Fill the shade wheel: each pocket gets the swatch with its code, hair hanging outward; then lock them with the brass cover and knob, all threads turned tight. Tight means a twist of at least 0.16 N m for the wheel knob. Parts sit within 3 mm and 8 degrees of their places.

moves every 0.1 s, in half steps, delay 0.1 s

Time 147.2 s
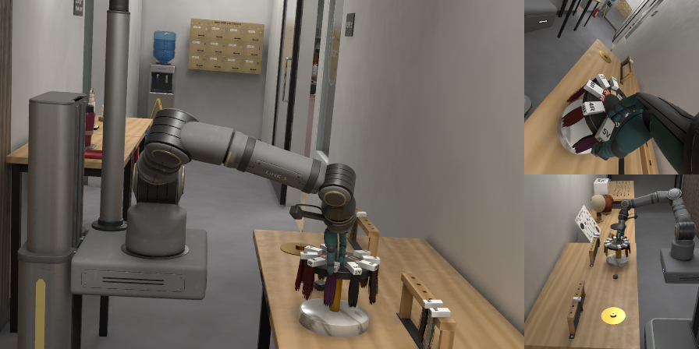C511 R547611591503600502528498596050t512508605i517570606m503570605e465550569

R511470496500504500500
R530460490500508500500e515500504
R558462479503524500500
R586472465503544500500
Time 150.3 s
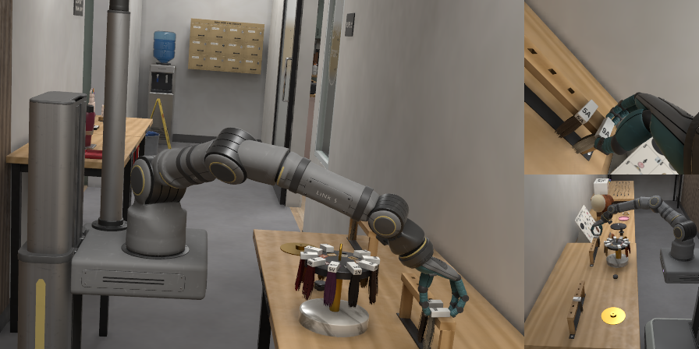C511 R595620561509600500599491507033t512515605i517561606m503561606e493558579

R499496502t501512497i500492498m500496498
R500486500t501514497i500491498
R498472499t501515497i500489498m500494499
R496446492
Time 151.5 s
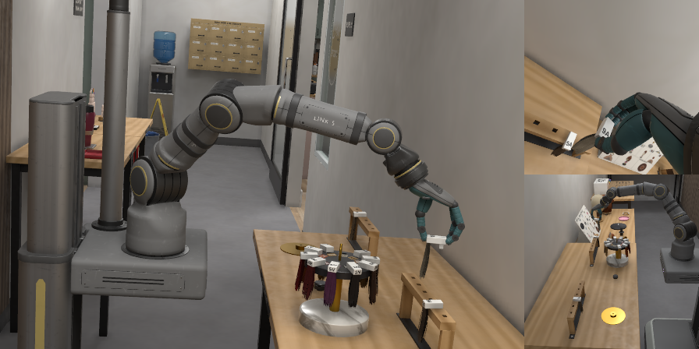C511 R592586573506600498596493472031t513517605i518560606m503561606e487536594

R487478645500592500500
R481492646500594500500
R474504642500594500500
R463514640500594500500
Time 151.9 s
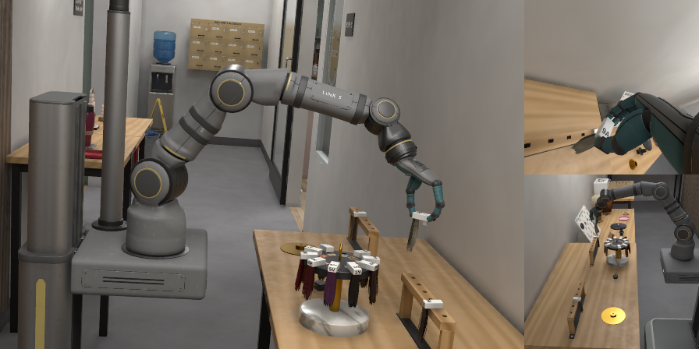C511 R590582597503600496568495427031t513517605i518560606m503561606e489529615

R451524633500594503500e545536571
R434534623500596503500e539538561
R415542607503594502500
R394552578503590502500
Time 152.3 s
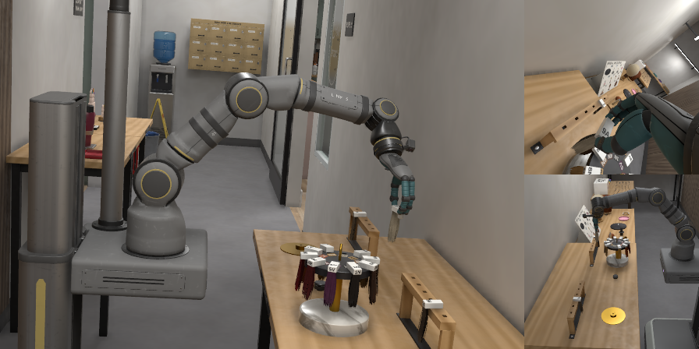C511 R583585617501600495527495404031t513517605i518560606m503561606e496533628

R381564549503580502500
R388578509502560504500
R408588479502538504500
R441582469502520504500
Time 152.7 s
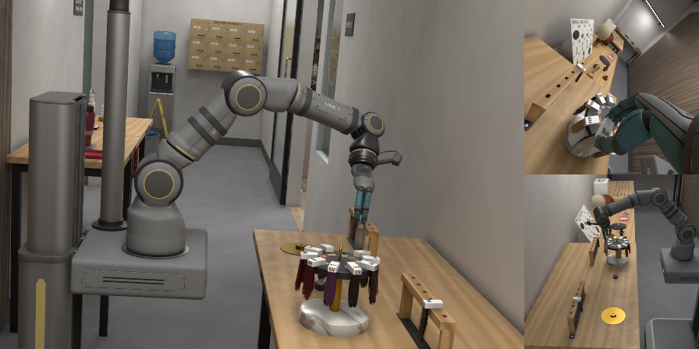C511 R565595627500600496481496402031t513517605i518560606m503561606e494532632

R469566472
R488540483
R496520492
hold
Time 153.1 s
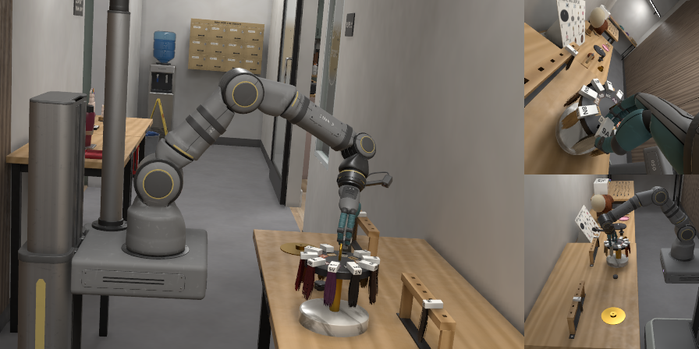C511 R557607623498600497472497404031t513517605i518560606m503561606e493531631

hold
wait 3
R500502497502500497500
R501504496505502496500
R501508496
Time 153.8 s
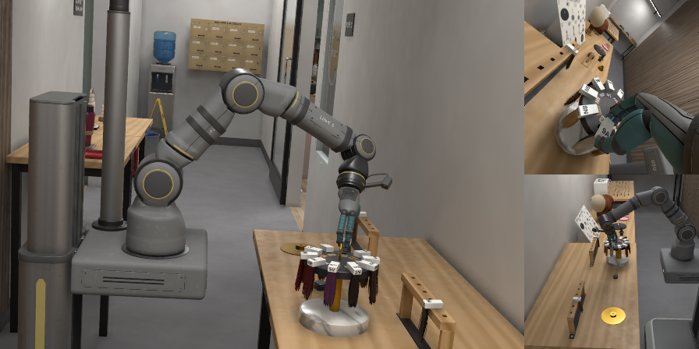C511 R557608623498600498472497404031t513517605i518560606m503561606e493531631

R501510496
R500512497
R500514497
R500512500
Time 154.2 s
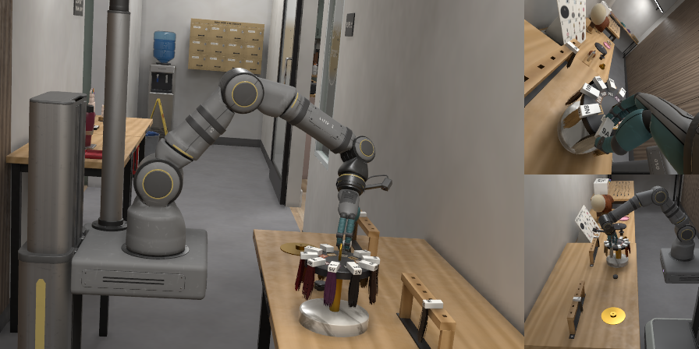C511 R557609622500600499471499404031t513517605i518560606m503561606e493531630

R500510500
R500506500
hold
hold
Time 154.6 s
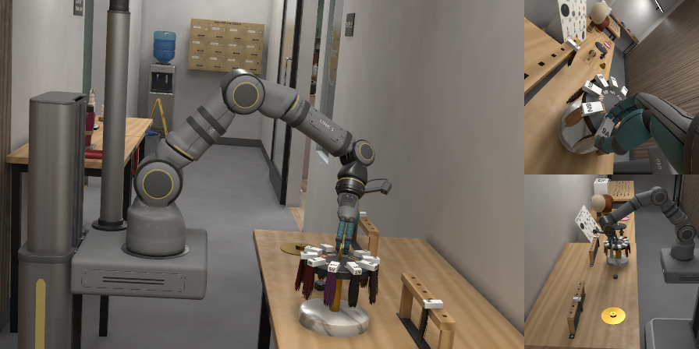C511 R557611622500600499471499404031t513517605i518560606m503561606e493531630

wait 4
R501500498t500507499i500495499m501497499
Rt500499500i500499500m500499500
R501502498i500501500m500501500
Rt500499500i500502500m500502500
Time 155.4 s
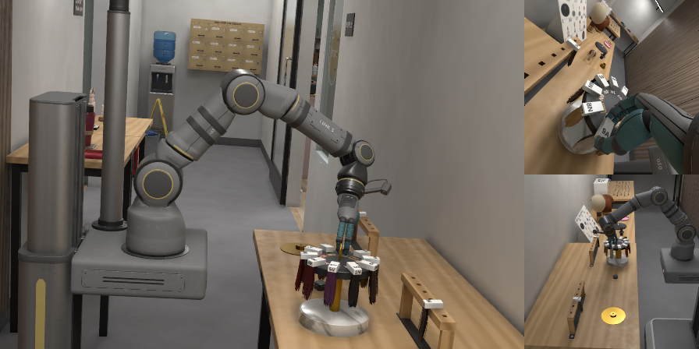C511 R557611622500600499471499404032t513516605i518560606m503561606e493531630

R500500500t500499500i500503500m500503500
Rt500498500i500503500m500503500
Rt500493500i500509500m500507500
Rt500495500i500507500
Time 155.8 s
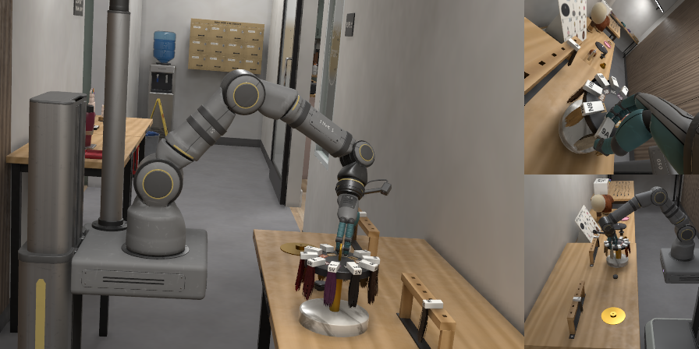C511 R557611622500600499471499404037t513514605i518563606m503564606e494531630

Rt500497500i500504500
hold
R501494498
R501482498
R497466508500498500500
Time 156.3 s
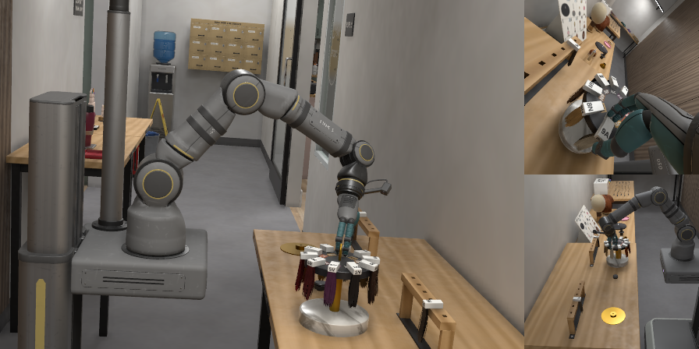C511 R557611622500600499471499404048t512509605i518570606m503570606e493531630

R490452523500492500500
R481450556500478500500
R474458595500460500500
R470476627500444500500
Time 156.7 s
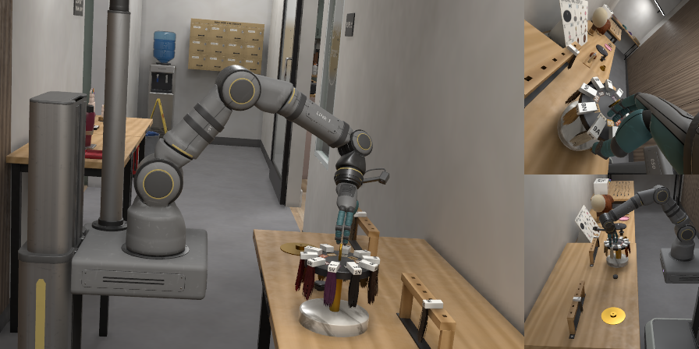C511 R556605626500600499476499403048t512509605i518569606m503570606e490529631

R472496644500434500500
R473512650500428500500e484496528
R478524650500428500500
R479534652502428501500
